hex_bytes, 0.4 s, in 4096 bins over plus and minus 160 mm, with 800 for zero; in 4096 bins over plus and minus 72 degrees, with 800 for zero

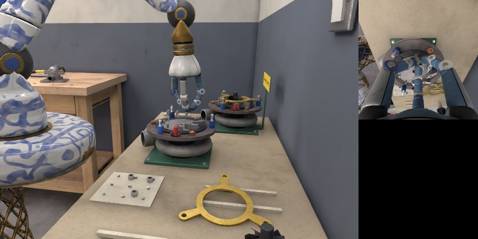R 24 189 777, 8 100 3, 76 -4 -65, 8, tips 0 -11 145, 14 7 147, -9 6 145. Base. Camera 317, 0 28 96, 100 -1 0

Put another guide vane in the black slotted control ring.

7E083280A80C800812FFF8007F480C800800800800800800800800800
